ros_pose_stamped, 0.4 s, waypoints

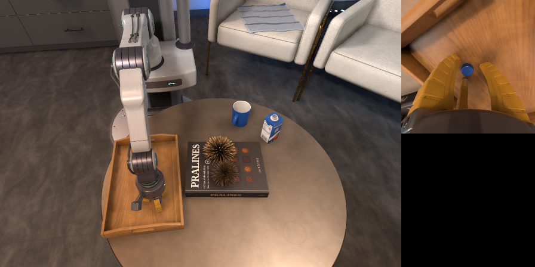R 585 12 450, 0 0 -100, -24 -97 0, 45. Camera 998 127 1258, -66 7 -75, 12 99 -1
pose: {position: {x: 0.5850, y: 0.0116, z: 0.4500}, orientation: {x: 0.993, y: -0.120, z: 0.000, w: 0.000}}
gripper: {position: 0.0447}

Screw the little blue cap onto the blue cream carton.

pose: {position: {x: 0.5853, y: 0.0119, z: 0.4437}, orientation: {x: 0.993, y: -0.120, z: 0.000, w: 0.001}}
gripper: {position: 0.0436}
